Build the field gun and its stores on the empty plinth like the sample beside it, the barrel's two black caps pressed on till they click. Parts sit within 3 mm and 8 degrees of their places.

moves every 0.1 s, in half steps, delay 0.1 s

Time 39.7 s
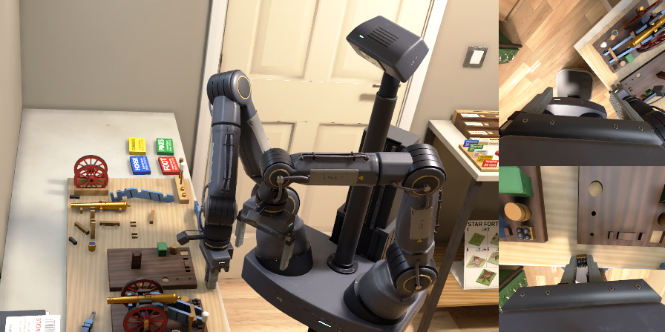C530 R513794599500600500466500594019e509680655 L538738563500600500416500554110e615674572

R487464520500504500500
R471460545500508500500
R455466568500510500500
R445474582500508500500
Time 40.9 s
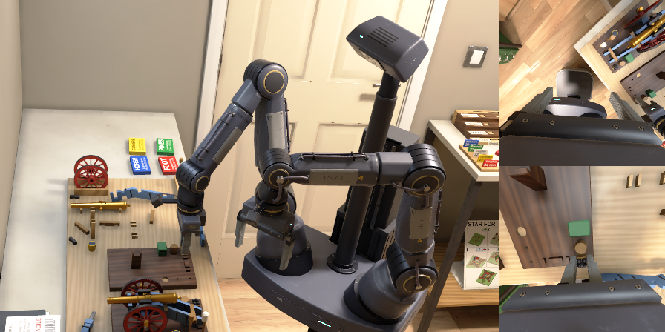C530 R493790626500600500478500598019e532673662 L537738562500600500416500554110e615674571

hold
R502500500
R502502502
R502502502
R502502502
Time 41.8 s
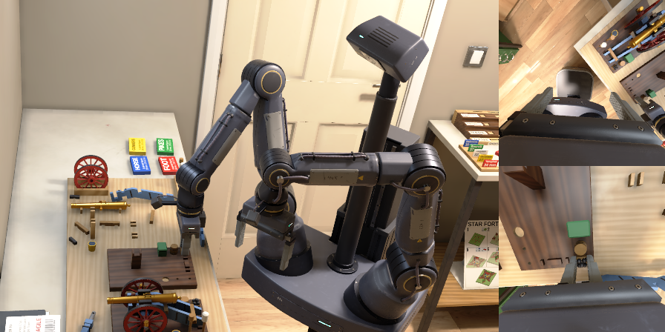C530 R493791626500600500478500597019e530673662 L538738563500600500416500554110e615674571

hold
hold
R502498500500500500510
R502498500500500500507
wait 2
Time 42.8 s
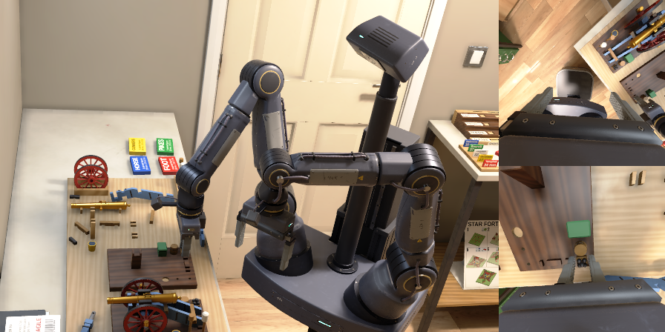C530 R493792626500600500478500598026e529673662 L538738562500600500416500554110e615674571

R502462502
R504456499
R500460500
R480466499500504500500
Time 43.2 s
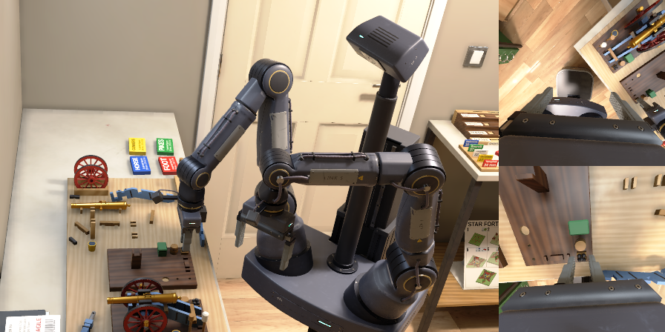C530 R494785626500600500478500598026e536672663 L538738563500600500416500554110e615674571

R457474499500506498510
R431482497500506498500
R410488495500506500500
R398494495
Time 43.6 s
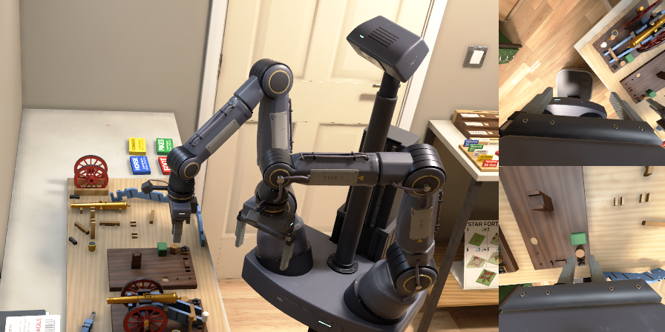C530 R484780626501600500481500598026e533672663 L538738563500600500416500554110e615674571

R396498495500504502500
R396502497500506502500
R396504495500506502500e417540502
R398508495500504502500
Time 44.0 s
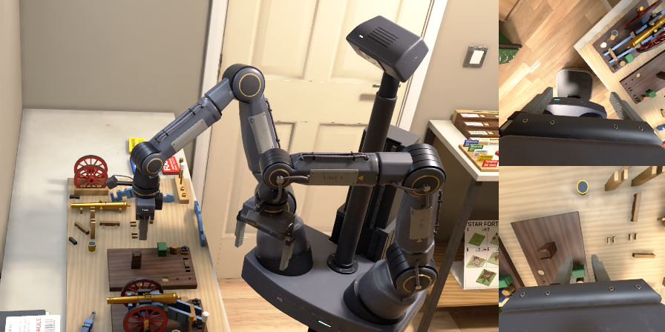C530 R462779624501600500485500599036e516678661 L537738563500600500416500554110e615674571

R402510496500504502500
R414512494500504502500
R428516496500506502500
R451518498
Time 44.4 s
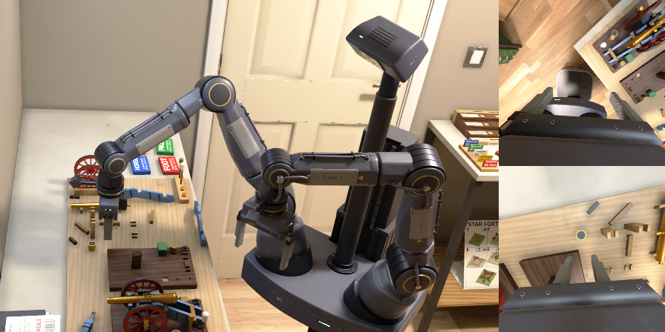C530 R440782623501600500488500599036e499688660 L537738563500600500416500554110e615674571

R469520499500502500500
R486512498500502500500
hold
hold
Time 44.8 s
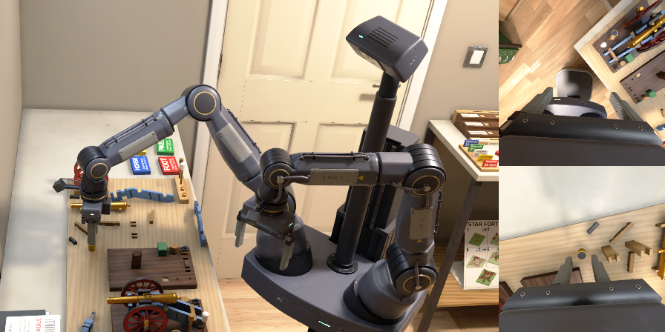C530 R432786622501600501491499600036e492694658 L537738563500600500416500554110e615674572

R504498501498500502500
hold
hold
R502516500
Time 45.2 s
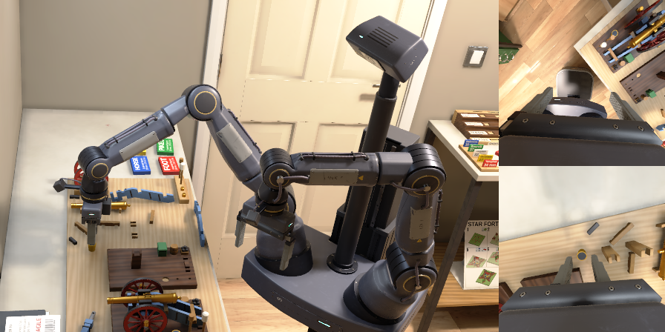C530 R432786622500600500491500600036e493693659 L538738563500600500416500554110e615674571

R502536500
R502538502
R502526502
R502512502
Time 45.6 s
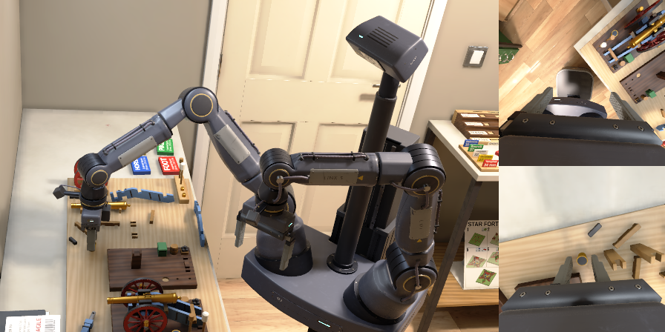C530 R432792622500600500491500600036e490696658 L537738563500600500416500554110e615674571

hold
hold
R502498500500500500464
hold
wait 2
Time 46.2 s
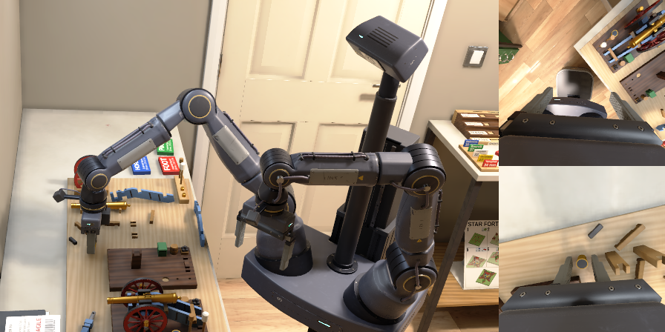C530 R432794622500600500491500600036e490696658 L538738563500600500416500554110e615674571

hold
hold
hold
hold
R504480499
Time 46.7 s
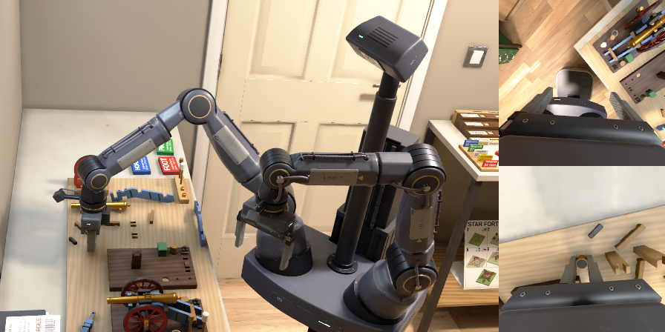C530 R432794622500600500491500600020e490696658 L538738563500600500416500554110e615674571

R510460498500498500500
R529444489500496500500
R549438478500496500500
R565440467500494500500
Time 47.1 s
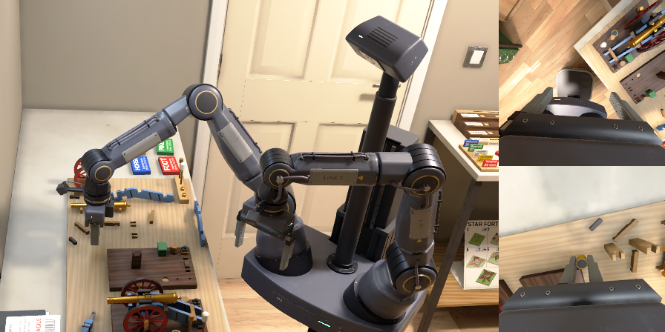C530 R435786621500600500489500599020e493693658 L537738563500600500416500554110e615674571

R577448463500494500500
R583460460500496500500
R586470457500496500500
R590480457500496498500
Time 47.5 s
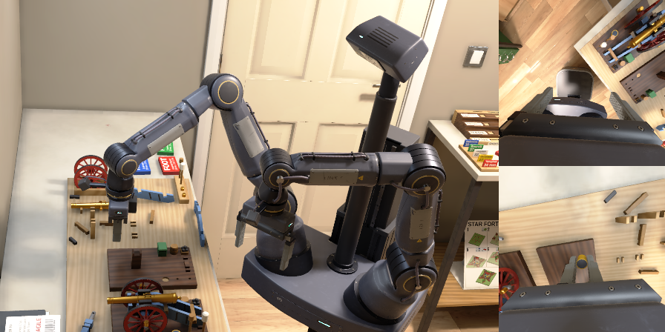C530 R452776612500600500486500599020e505684658 L538738563500600500416500554110e615674571

R590488457500496498500
R590498457500494500500
R588508457500494500500e512494502
R579524463500494498500
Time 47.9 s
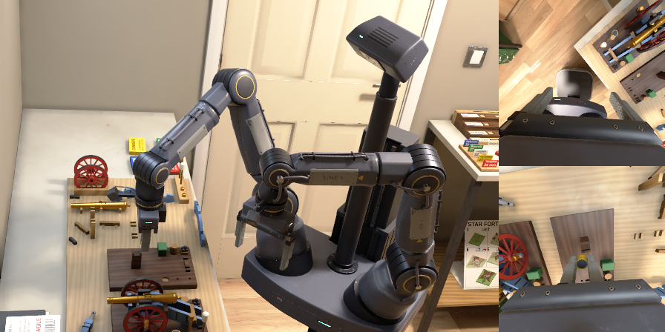C530 R471774603500600500482500598020e513679658 L538738563500600500416500554110e615674572

R567542466
R549550476500496500500
R528548487
R513540496498498500500
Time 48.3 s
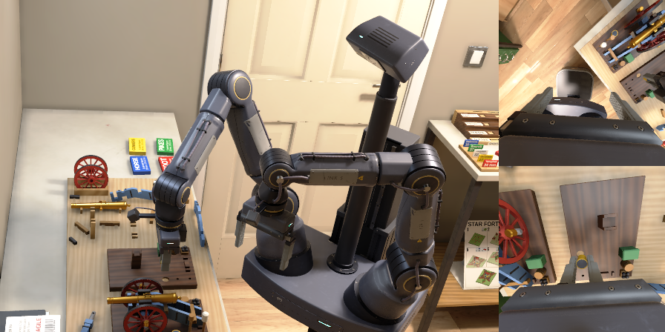C530 R483783597500600501478499598020e510680656 L538738562500600500416500554110e615674572

R506530499
R502514502
hold
hold
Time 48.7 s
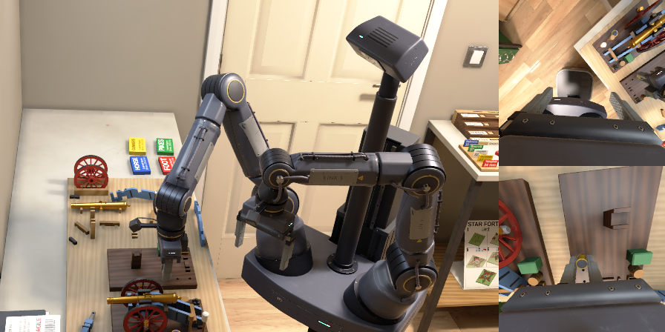C530 R484789597500600500478500598020e506682654 L537738563500600500416500554110e615674572

R502498500
hold
R502500500
R502502502
R502504502
R502504500
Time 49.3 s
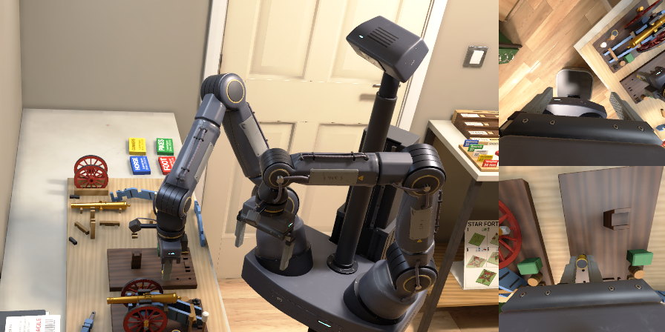C530 R484789596500600500478500598020e506682654 L538738563500600500416500554110e615674572

R502504500
R502504500
R502504502
R502502500
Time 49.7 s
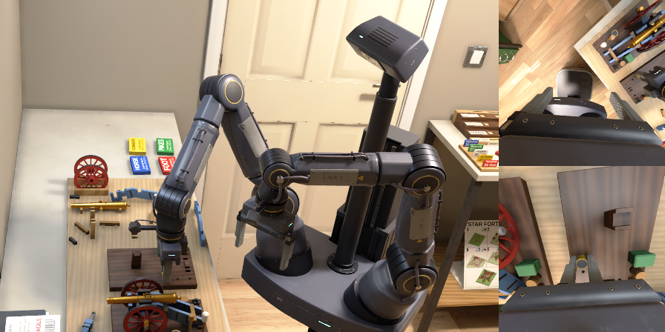C530 R484791596500600500478500598020e505683654 L538738563500600500416500554110e615674572

hold
R502500500
hold
hold
R502500502500500500510
R502500502500500500508
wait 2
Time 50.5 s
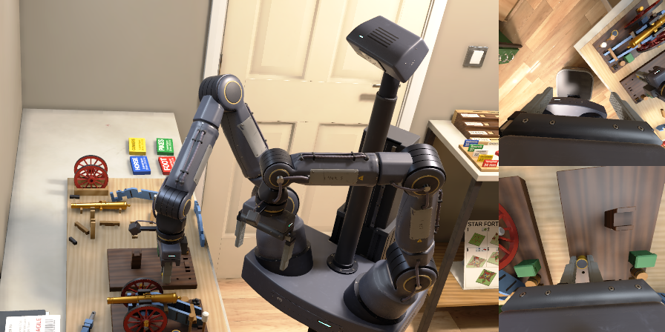C530 R484791596500600500478500598020e505683654 L538738562500600500416500554110e615674572

hold
R502498500
R502484500
R502458500
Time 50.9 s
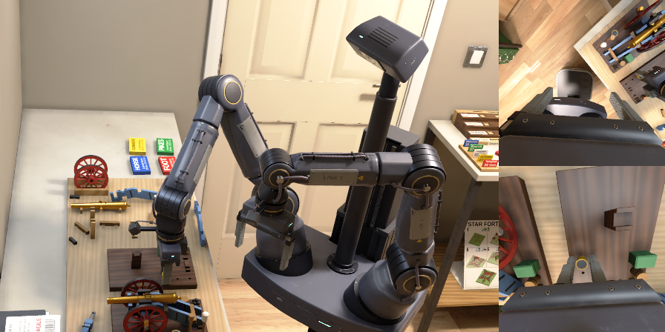C530 R484792597501600500478500598028e505683654 L538738563500600500416500554110e615674572

R502442498500494500500
R499444492500486500500
R489450484500478500504
R479448471500470500500
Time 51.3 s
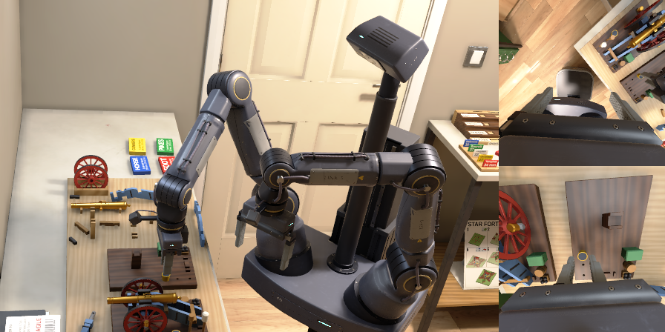C530 R483782596500600500473500596028e510680656 L538738563500600500416500554110e615674572

R473448460502466500500
R465448447500462500500
R459452438500462500500e451528472
R454456433500466502500
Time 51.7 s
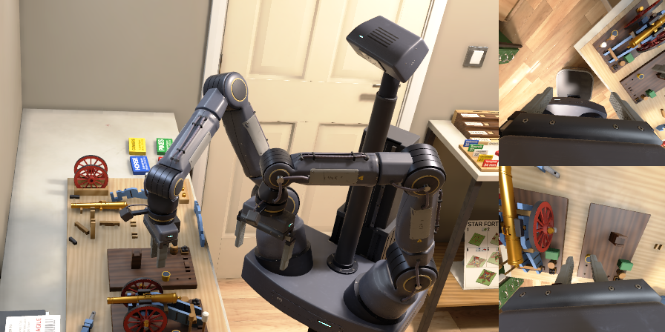C530 R477771587501600500450500587032e506682653 L538738562500600500416500554110e615674572

R447462428500466502500
R447468424500464500500
R446476422500464500500
R446484420498464502500
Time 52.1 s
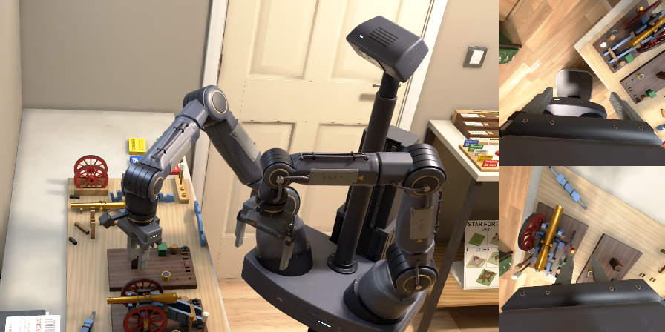C530 R466762571501600501429500570032e495690642 L538738563500600500416500554110e615674572

R446494422498464502500
R447504424500464502500
R450518431500466502500
R455530435498466500500
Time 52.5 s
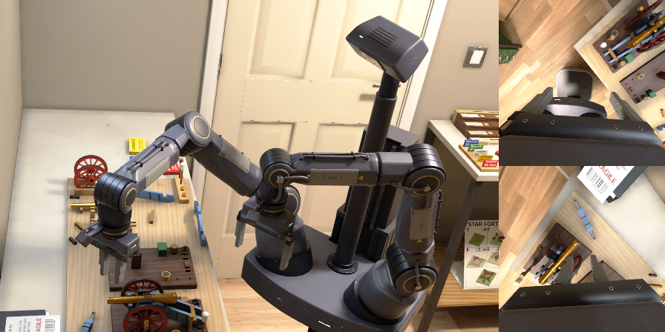C530 R454761554500600501413500548032e487702625 L538738563500600500416500554110e615674572

R460546444498464500500
R468562453498464502500
R476570463498470502500e491562457
R484572476498476502500e488554474
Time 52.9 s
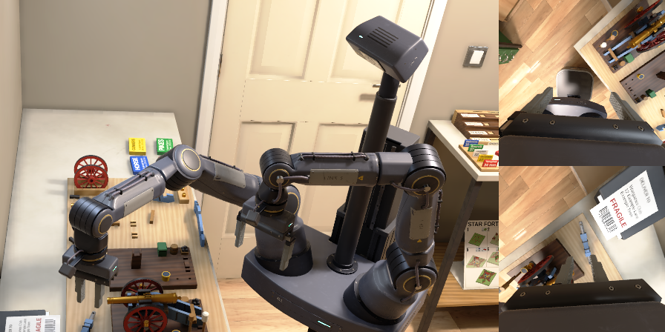C530 R445771541501600501403500524032e485716609 L538738562500600500416500554110e615674572

R492564489500486502500
R499548496500494502500
R502532500
hold
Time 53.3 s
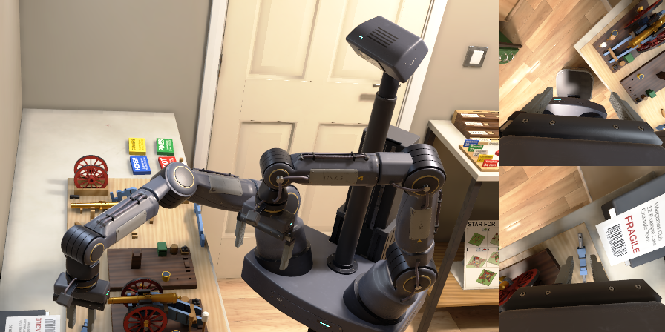C530 R443785538500600501401500512032e483725605 L538738563500600500416500554110e615674572

R502500500
hold
hold
R504516501498500500500
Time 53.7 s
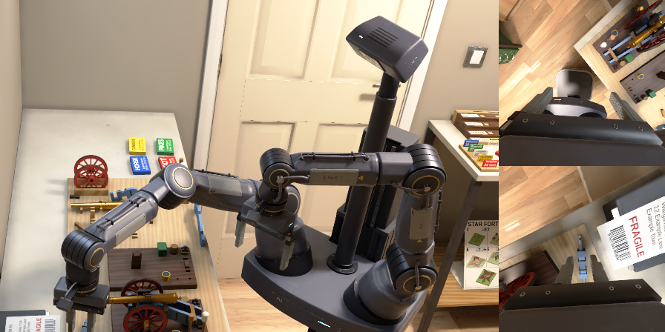C530 R443787538500600501401500512032e482726605 L538738563500600500416500554110e615674572

R504534501
R502536502
R502526502
R502514502
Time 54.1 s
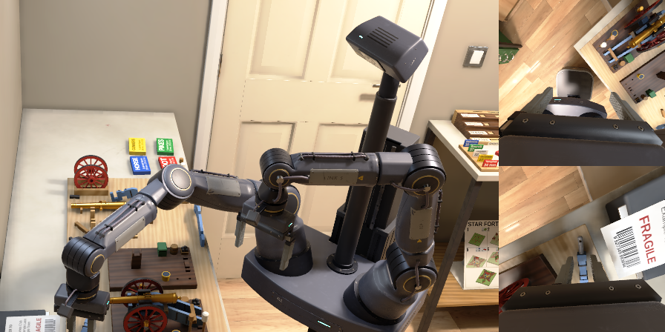C530 R443793538500600500401500512032e481727606 L538738563500600500416500554110e615674572

hold
hold
R502498500500500500468
hold
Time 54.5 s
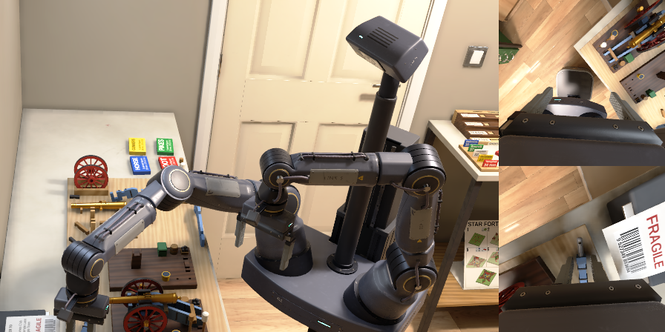C530 R443795538500600500401500512032e481728606 L538738563500600500416500554110e615674572

hold
hold
hold
hold
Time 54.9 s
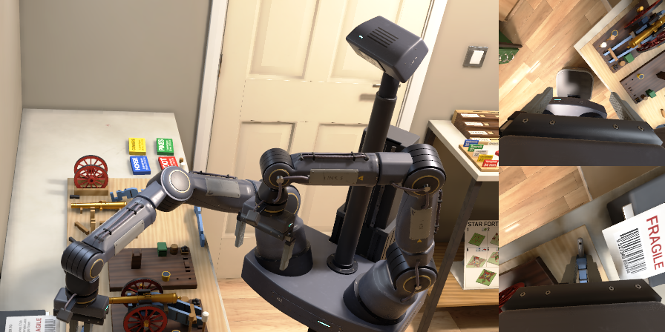C530 R443795538500600500401500512017e481728606 L538738563500600500416500554110e615674572

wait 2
R504478501
R505456503
R506432509500498500500
R509416519500494500500
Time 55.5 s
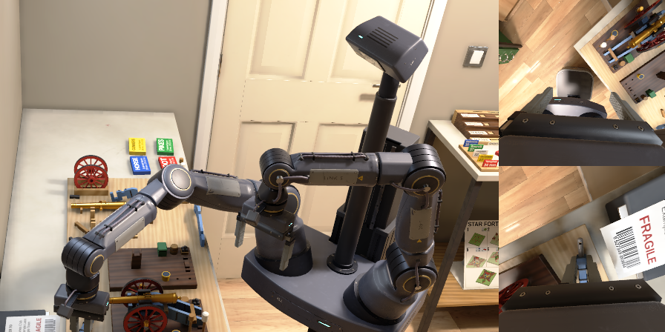C530 R443791538500600500401500512017e482726606 L537738563500600500416500554110e615674572

R514412534500490500500
R520418549500488500500e501448553
R525430565500488500500e498446571
R531444578500488500500
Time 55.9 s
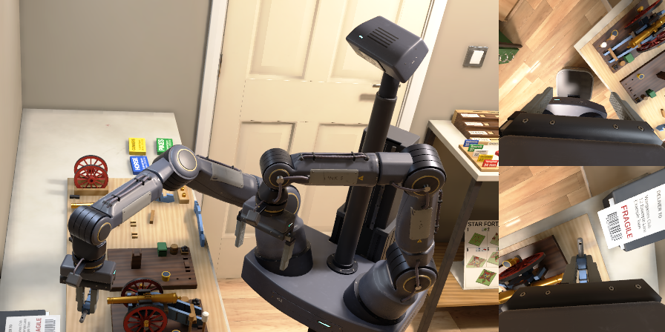C530 R445773545500600500400500505017e483715614 L538738563500600500416500554110e615674572

R535462589500488500500
R537478591502490498500
R537492591502490498500
R538502593500488500500
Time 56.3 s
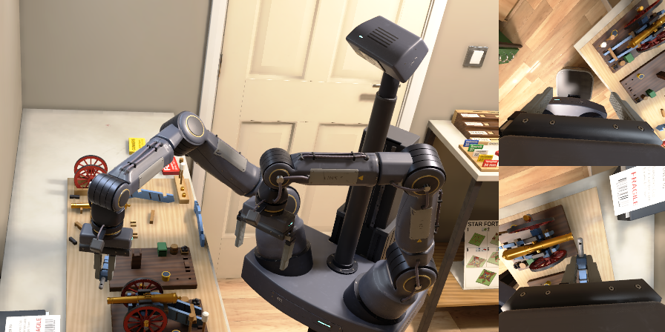C530 R452765563500600500400500497017e485702634 L538738563500600500416500554110e615674572

R538510595500488500500
R538516593502488498500e538464573
R535524589502488498500e539470564
R532528580500488500500
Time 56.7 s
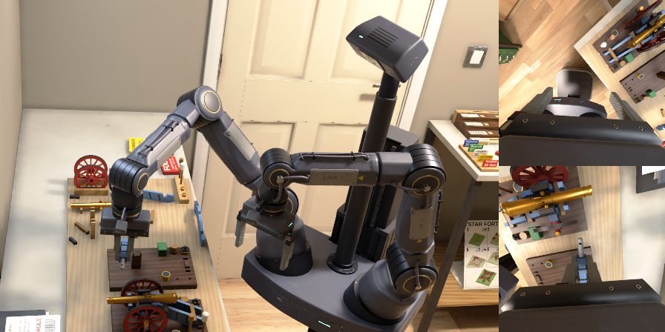C530 R459767583500600500401500488017e493692652 L538738563500600500416500554110e615674572

R527530566500488500500
R521528551500488500500
R513526530500492500500
R509524515500496500500
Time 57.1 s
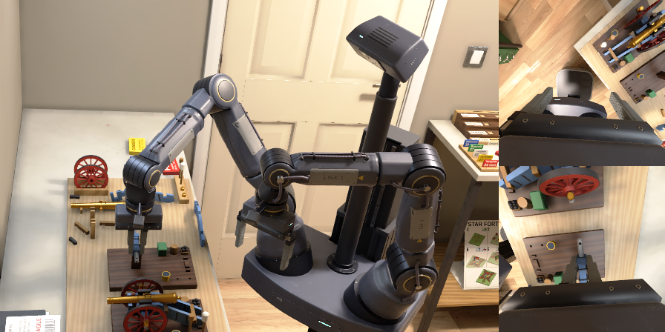C530 R464774598500600500402500479017e502686661 L538738563500600500416500554110e615674571

R503514506
hold
hold
hold
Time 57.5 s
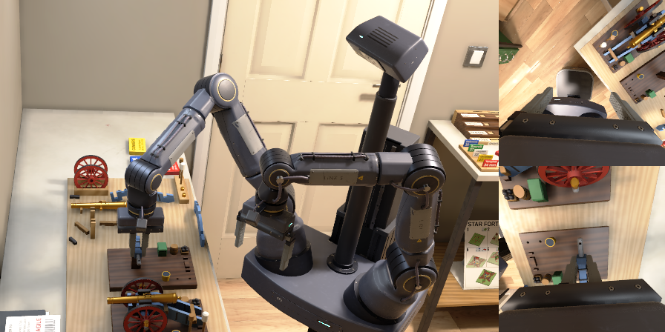C530 R465777600500600500403500477017e502686662 L538738563500600500416500554110e615674571

R504500499
R504502499502500502500
R502504500
R502502500
R502502500
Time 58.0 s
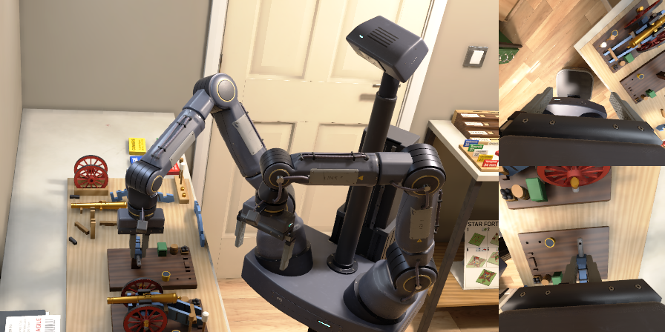C530 R465778599499600501403500477017e501687661 L538738563500600500416500554110e615674571

R502504502
R502506502
R502506500
R504506499
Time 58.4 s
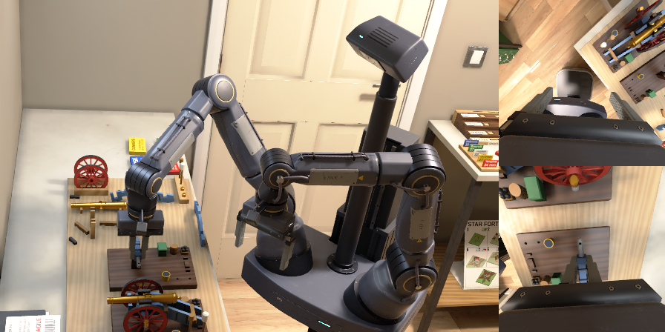C530 R465779600500600501403500477017e500687661 L538738563500600500416500554110e615674571

hold
R502500502
hold
hold
hold
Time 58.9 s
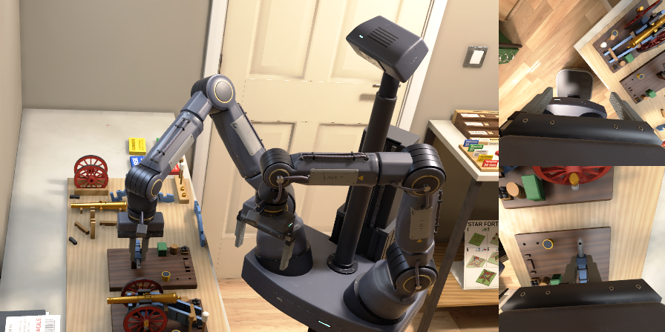C530 R465781600500600501403500477017e500688661 L538738563500600500416500554110e615674571

R502498500500500500510
R502498500500500500507
hold
hold
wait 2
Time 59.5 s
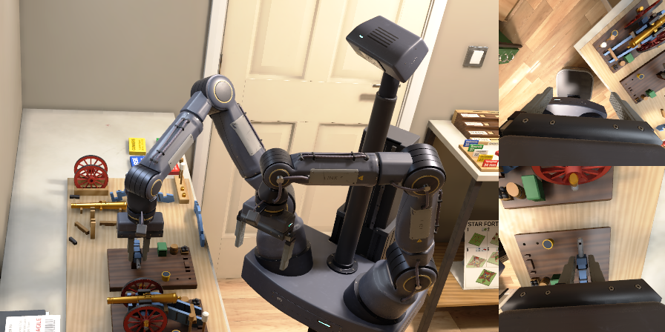C530 R465781599500600501403500477024e500688661 L538738563500600500416500554110e615674571

R502484502
R502460502
R505448505500506500500
R506458511502516500500
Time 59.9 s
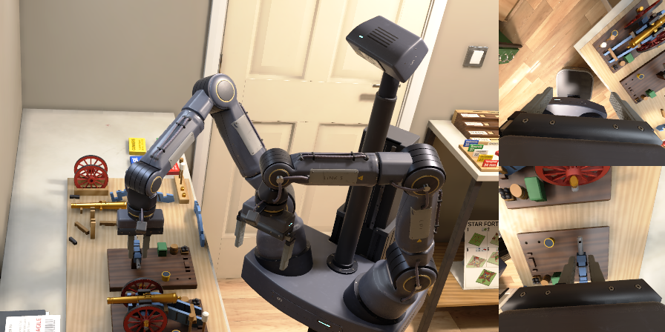C530 R465777600500600501403500477024e502686661 L537738563500600500416500554110e615674571

R506470523502526502497
R508480533504532501500
R509484543504534499500
R509486553504534499500
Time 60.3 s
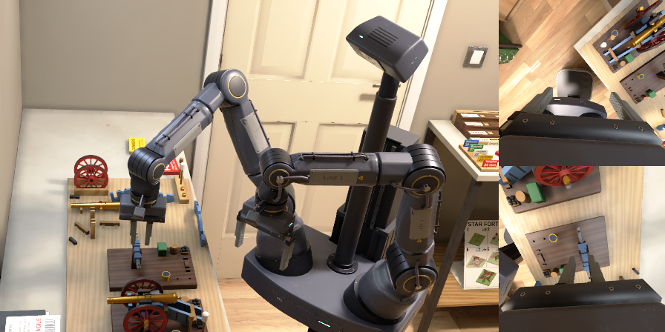C530 R466770604499600502400499494024e508682662 L538738563500600500416500554110e615674571

R509488565504536499500
R510490569504536499500
R508492574504534499500
R508494582504536499500
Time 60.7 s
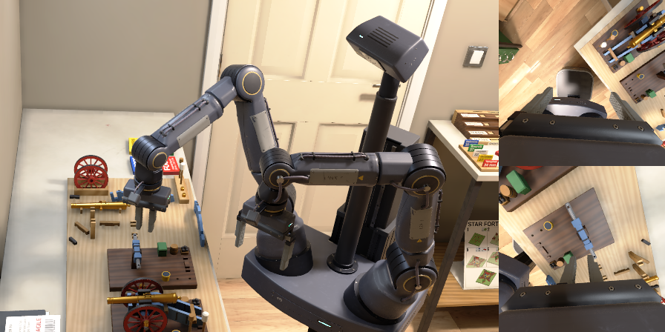C530 R467768617501600505402500520021e519677663 L538738563500600500416500554110e615674571

R506496586504536497500
R505498588504534497500
R501500591504534499500
R499502593504536499500
